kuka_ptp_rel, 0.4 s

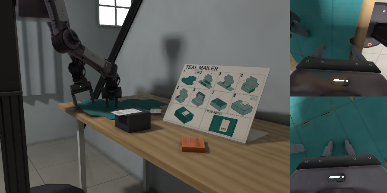R joints 6 12 -28 63 -38 -26 -11, 417 -28 18, 20 53 -83, 94 -35 1, 40. L joints 29 21 -95 86 -34 -60 34, 266 8 33, 19 0 -98, -98 1 -19, 86. Torso joints 944. Base. Camera -145 -1470 329, 47 87 -17, 88 -48 0

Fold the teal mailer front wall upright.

R: PTP_REL {A1 0.03, A2 -0.01, A3 0.01, A4 -0.06, A5 -0.01, A6 0.01, A7 -0.01}
L: PTP_REL {A1 10.29, A2 -0.03, A3 -18.35, A4 8.87, A5 19.31, A6 -10.57, A7 0.46}
L: GRIP(84.9)
